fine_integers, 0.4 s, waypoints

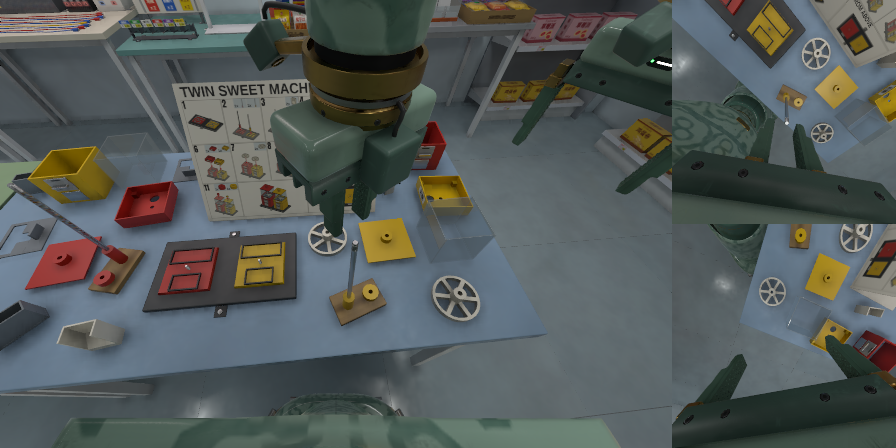R 420 -290 303, -1 0 -100, 75 67 0, 110. L 336 -13 294, 0 3 -100, 61 -79 -2, 27. Base. Head 0 54. Camera 177 -1 496, 59 0 -81, 0 -100 0
42007,-28966,30302,-12804,-28605,-11,11000,33574,-1274,29369,-29506,-10084,-168,2710,0,0,0,11,9414

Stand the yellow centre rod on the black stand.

41971,-28891,30280,-12802,-28598,-42,11000,33448,-2021,27809,-29432,-10533,-87,2710,0,-3,0,14,9415
